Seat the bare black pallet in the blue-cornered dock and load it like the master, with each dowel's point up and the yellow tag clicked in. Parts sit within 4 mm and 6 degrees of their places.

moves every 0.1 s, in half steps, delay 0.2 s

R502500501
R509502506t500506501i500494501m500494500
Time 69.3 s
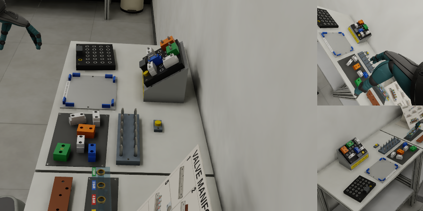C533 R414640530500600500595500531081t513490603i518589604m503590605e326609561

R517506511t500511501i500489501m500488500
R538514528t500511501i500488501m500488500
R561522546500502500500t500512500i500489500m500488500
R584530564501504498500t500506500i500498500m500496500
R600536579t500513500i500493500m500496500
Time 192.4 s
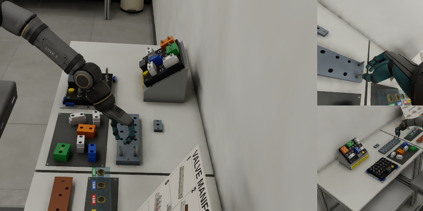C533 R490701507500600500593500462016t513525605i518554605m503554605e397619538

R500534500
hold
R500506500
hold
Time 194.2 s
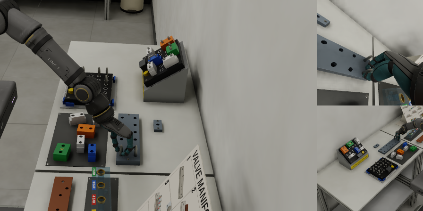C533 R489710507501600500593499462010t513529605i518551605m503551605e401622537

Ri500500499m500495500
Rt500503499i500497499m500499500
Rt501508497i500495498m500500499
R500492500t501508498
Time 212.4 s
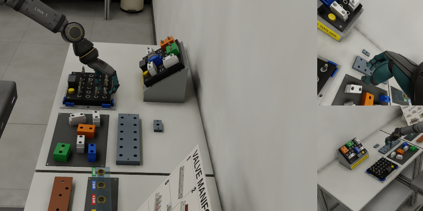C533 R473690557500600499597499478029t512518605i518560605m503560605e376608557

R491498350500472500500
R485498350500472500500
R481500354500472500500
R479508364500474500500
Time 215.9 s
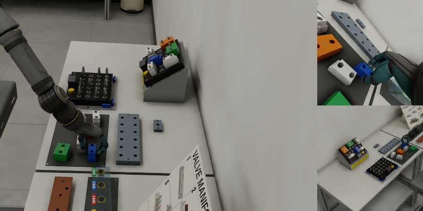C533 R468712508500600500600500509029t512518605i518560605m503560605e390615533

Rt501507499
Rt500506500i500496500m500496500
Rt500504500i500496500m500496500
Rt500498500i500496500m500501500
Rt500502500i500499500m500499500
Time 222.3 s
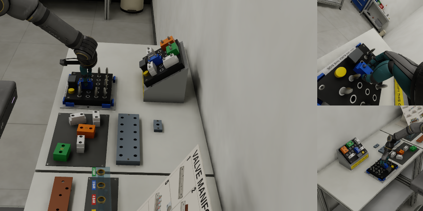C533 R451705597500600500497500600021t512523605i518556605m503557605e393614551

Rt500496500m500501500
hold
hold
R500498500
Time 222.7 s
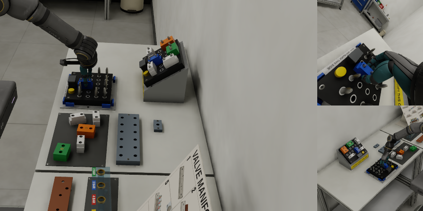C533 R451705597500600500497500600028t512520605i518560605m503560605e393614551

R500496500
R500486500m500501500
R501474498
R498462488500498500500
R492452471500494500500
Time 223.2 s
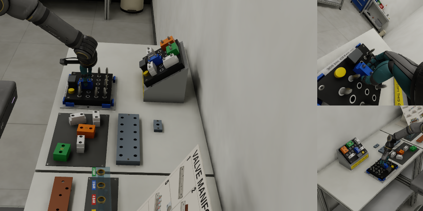C533 R451705597500600500497500600029t512519605i518560605m503560605e393614551

R485454440500486500500
R478468405500478500500
R477484374499472502500
R481496354499468502500
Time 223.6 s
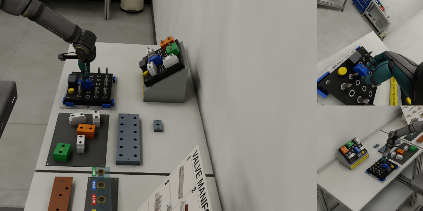C533 R449698592501600500493500600030t512518605i518560605m503561605e389612550

R493498346499464502500
R505500343499464502500
R512508356499466502500
R517522377499472502500
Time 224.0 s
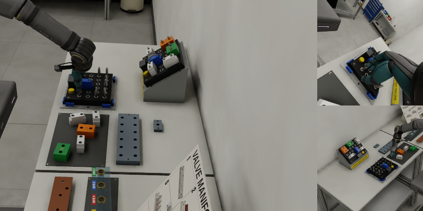C533 R447696570500600500476500597030t512518605i518560605m503561605e387612546

R514534411500480500500
R510542448
R505536476
R502524490
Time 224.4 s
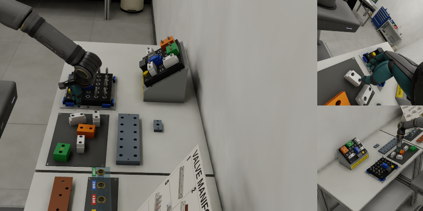C533 R449700552500600501462499592030t512518605i518560605m503561605e394616540

hold
hold
R500500500
hold
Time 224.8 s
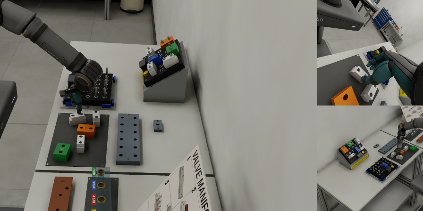C533 R450704550500600501461500592030t512518605i518560605m503561605e396618538

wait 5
R501506503
R500516504
R500532506
R500542504
R500542504
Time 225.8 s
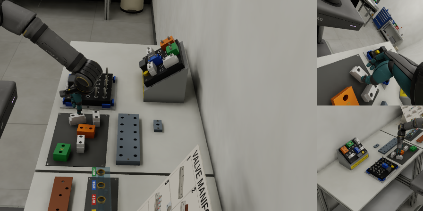C533 R450704551500600500461500592030t512518605i518560605m503561605e397618538

R501534503
R500522500498498499500
hold
hold
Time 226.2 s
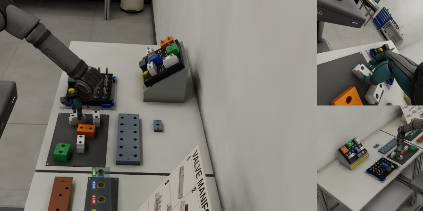C533 R450711551500600500461500592030t512518605i518560605m503561605e399620537

R500500500500500500500
R500500500
hold
Rt500504500i500497500m500497500
Rt500506500i500495500m500495500
Ri500495500
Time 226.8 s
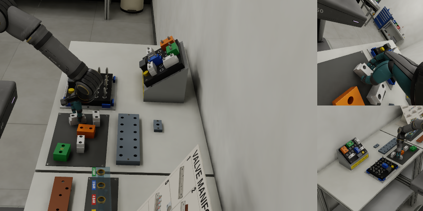C533 R450712551500600500460500592030t512519605i518560605m503561605e400620537

Rt500505500i500495500m500495500
Rt501500500i500495500m500495500
Rt500502500i500499500m500499500
Rt501508498i500496499m500499499
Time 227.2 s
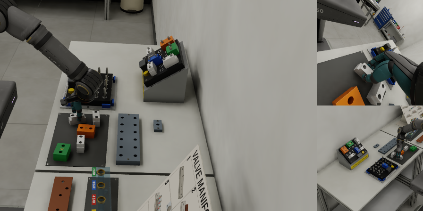C533 R450712551500600500460500592020t512523605i518555606m503556605e400620537

Rt501514496i499494498m500499499
R500498500t501516495i499492497m500497498
R500488500t501514496m501496498
R502474501t501514496i500490497m501494498
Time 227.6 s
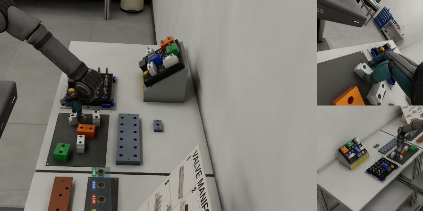C533 R450712551500600500460500592018t513525604i518555606m503555605e400620537

R503448503500502500500
R507424509500504500500
R520404525500510500500
R532398543500516500500
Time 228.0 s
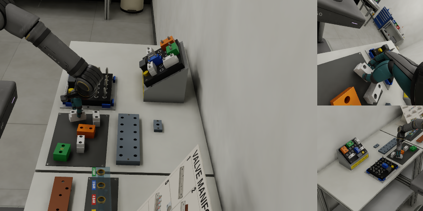C533 R450708552500600500461500592018t512525604i518554605m504555605e398619538

R547414571502524501500
R556438591502530501500
R558468607502534501500
R554488612502536501500
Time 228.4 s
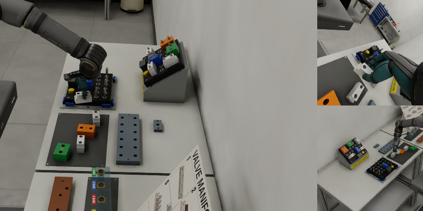C533 R455693559500600500469500595018t512525604i518554605m504555605e394616541

R544502606500534500500
R533512595500530500500
R523520567500522500500
R513524542501514498500
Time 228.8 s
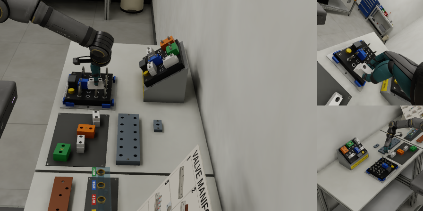C533 R463691576499600500487500599017t512525604i518554605m504555605e396617545

hold
R501510507
hold
hold
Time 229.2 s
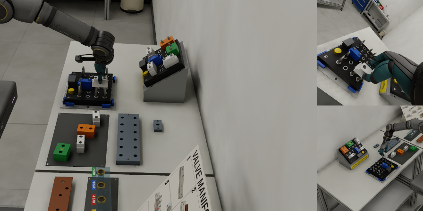C533 R465694583500600500495500600017t512525604i518554605m504555605e398618547

hold
R503504499500502500500
R503512497500504500500
R503524497
R501534498
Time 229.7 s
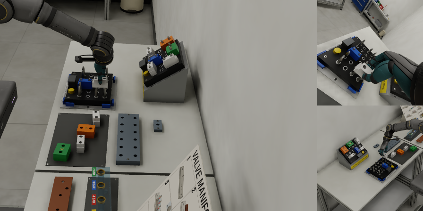C533 R465695583500600500496500600017t512525604i518554605m504555605e398618547

R501544498
R500548500
R500544500
R500534500
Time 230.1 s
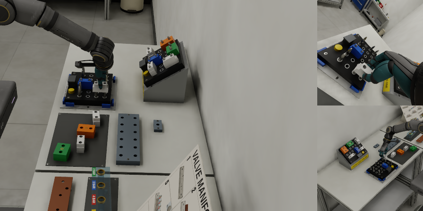C533 R466700583500600500497500600017t512525604i518554605m504555605e399619547

hold
R501510498
hold
Rt502514496
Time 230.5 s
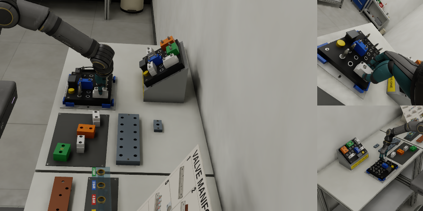C533 R466705583500600500497500600017t512525604i518554605m504555605e402621547

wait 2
Rt501507498i499495499m500497499
R500498500t499500500i500499500m500499500
Rt500499500i500501500m500501500
Rt500499500i500502500m500502500
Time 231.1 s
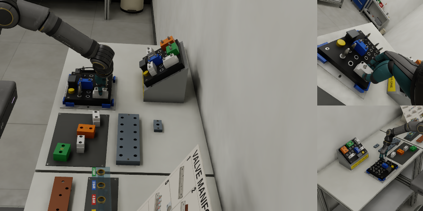C533 R466706583500600500497500600018t513525604i518554605m504555605e402621546

Rt500499500i500503500m500503500
Rt500498500i500503500m500503500
Rt500496500i500504500m500504500
Rm500502500
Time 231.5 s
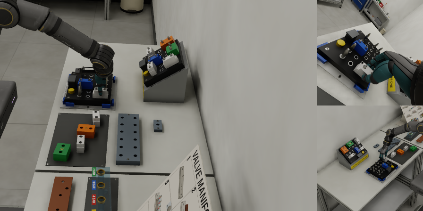C533 R466705583500600500497500600023t512522605i518557606m504557605e402621547

hold
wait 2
R501496498
R501490498
R501478498
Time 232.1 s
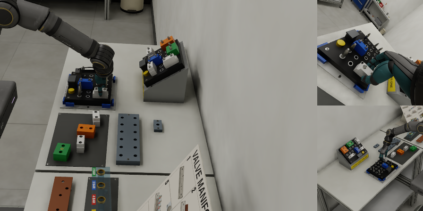C533 R466705583500600500497500600029t512519605i518560606m504560605e402621547

R501466492500510500500
R506456479500528500500
R511458461502550501500
R517466447502570501500
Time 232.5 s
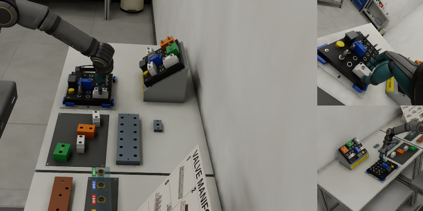C533 R466703583500600500498500600029t512519605i518560606m504560605e401620547

R516478438502584501500
R513488434500590500500
R508496432500594500500
R502498430500594500500
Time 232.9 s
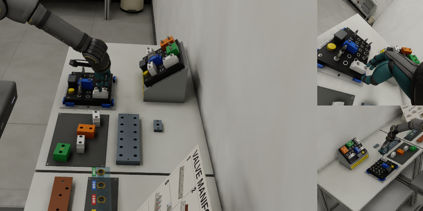C533 R468697576500600500530500596029t512519605i518560606m504560605e394615546

R496500429500594500500
R489502431500594500500
R484510433500590500500
R481522439498584499500
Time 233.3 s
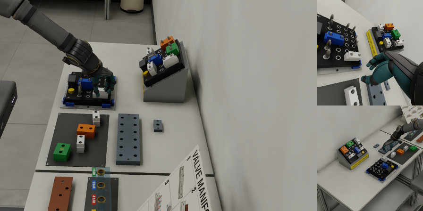C533 R469697566500600500573500569029t512519605i518560606m504560605e385610547

R483532450498566499500
R489536468498544499500
R496532483
hold
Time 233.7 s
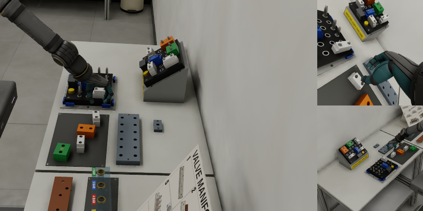C533 R466700556499600500596500529029t512519605i518560606m504560605e378608549

R499510497500502500500
R500504500
hold
hold
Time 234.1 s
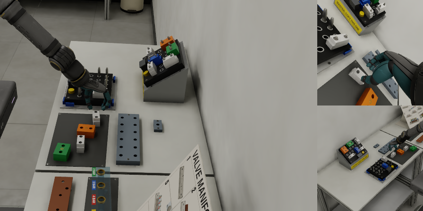C533 R466704554500600500598500519029t512519605i518560606m504560605e379608549

hold
R499508497
R500516496
R500532496
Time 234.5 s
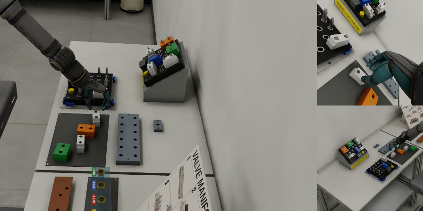C533 R466704554500600500598500519029t512519605i518560606m504560605e379608549

R500540496
R499542497
R499534497
R500522500
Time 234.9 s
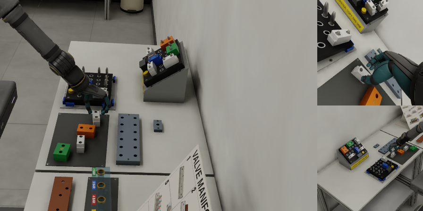C533 R465709554500600500598500519029t512519605i518560606m504560605e382609547

hold
hold
hold
hold
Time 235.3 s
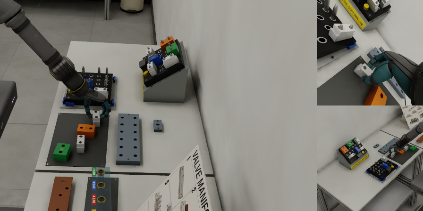C533 R465712554500600500598500519029t512519605i518560606m504560605e384610544

Rt500504500i500496500m500497500
Rt500507500i500494500m500495500
Ri500494500m500495500
Rt500506500i500494500m500495500
Rt500501500i500498500m500499500
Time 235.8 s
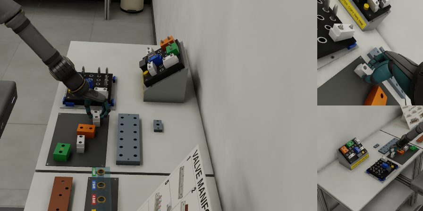C533 R465712554500600500598500519022t512523605i518556606m504557605e384610544

Rt501506498i499495498m500498499
Rt501512496i499493497m500497498
Rt502516495i499491497m500496498
R501498498t502515496
R501486498
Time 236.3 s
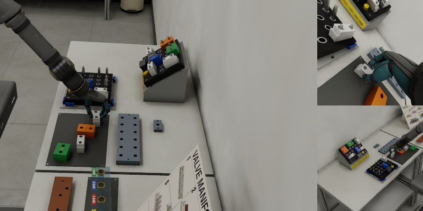C533 R465712554500600500598500519018t512524605i518554605m504555605e384610544

R500470500t501513496i500490497
R501440509
R497414523500502500500
R495400550500504500500
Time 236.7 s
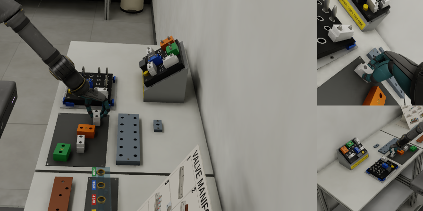C533 R465711554500600500598500519018t513525604i517555605m504555605e383610545

R490400578500506500500
R485422606500508500500
R480446626500510500500
R473470638500510500500
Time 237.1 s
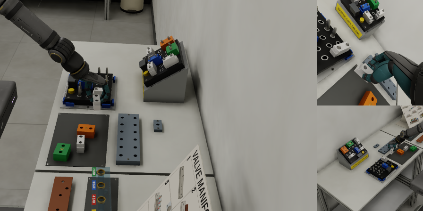C533 R464697560500600500598500518018t512525604i518554605m504555605e374607551

R469486643500510500500
R462494644502510501500
R454498641502510501500
R448500634503510499500
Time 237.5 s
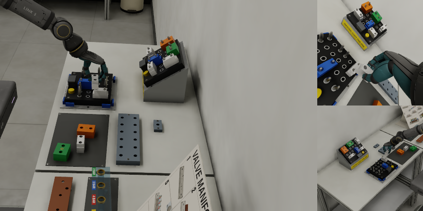C533 R460690580500600499599500514018t512525604i518554605m504555605e369606554

R446504625501510498500
R449508611501508498500
R452512597502508501500
R465518570
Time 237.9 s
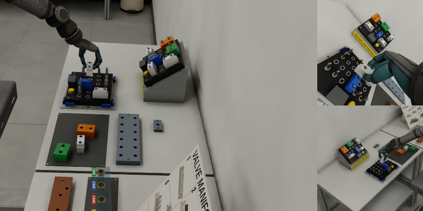C533 R453690602500600500600500508018t512525604i518554605m504555605e370606558

R477522547
R488518523
hold
hold
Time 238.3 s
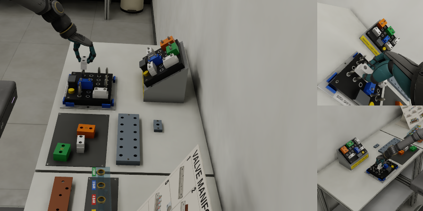C533 R446693615500600500600500505018t512525604i518554605m504555605e372607562

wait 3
R501500496
hold
R502500494
hold
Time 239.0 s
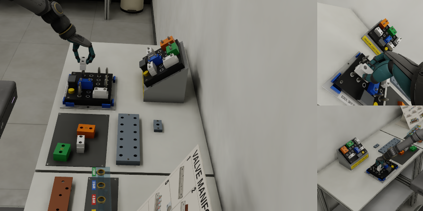C533 R445694617500600500600500505018t512525604i518554605m504555605e373608563

hold
hold
hold
R498504499498502499500
R496510499498504499500
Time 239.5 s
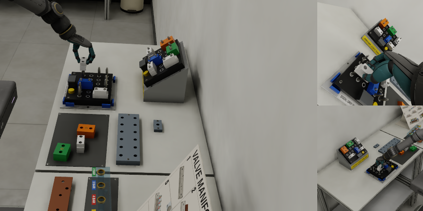C533 R446694616500600500600500505018t512525604i518554605m504555605e373608563

R496522499
R498532499
R500544500
R501550498
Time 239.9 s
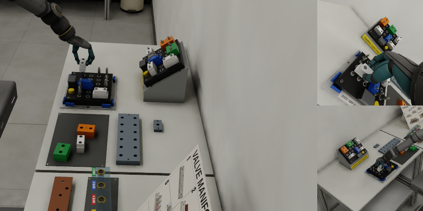C533 R445696616500600500600500503018t512525604i518554605m504555605e373608563

R501546498
R501534498
R501520498
hold
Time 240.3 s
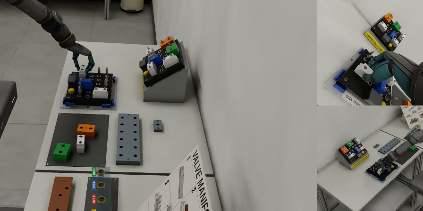C533 R445704616500600499600500503018t512525604i518554605m504555605e376609566

hold
hold
hold
Rt501507498i500495499m500498499
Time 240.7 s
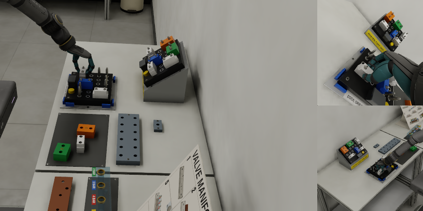C533 R445706616500600500600500503019t512524604i518555606m504555605e377610567

Rt500499500i500499500m500499500
Ri500501500m500501500
Rt500499500i500502500m500502500
Rt500499500i500503500m500503500
Rt500498500i500503500m500503500
Rt500491500i500508500m500508500
Rt501487500i500511500m500512500
Rm500509500
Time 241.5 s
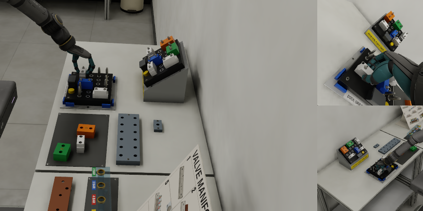C533 R445706616500600500600500503024t512522605i518558606m504559605e377610567

hold
hold
hold
hold
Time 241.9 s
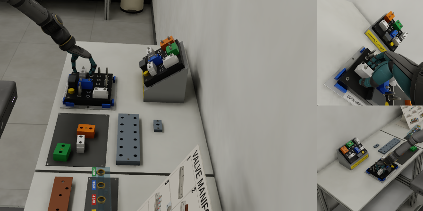C533 R445706616500600500600500503046t513510605i518568606m504569605e377610567

hold
R501498498
R501494498
R501488498
R501478498
R508470486
R521466463
R538468433502502501500
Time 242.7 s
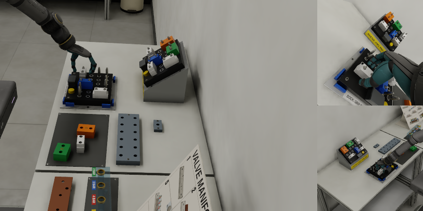C533 R445704616500600500600500503047t513509605i518568606m504569605e377609567

R551474404
R559480384500504500500
R562484372500504500500
R561488365
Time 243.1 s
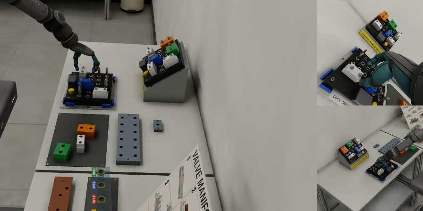C533 R449699608500600500600500503047t513509605i518568606m504569605e375608562

R556492361500504500500
R548494360498504499500
R538496356498506499500
R526496353
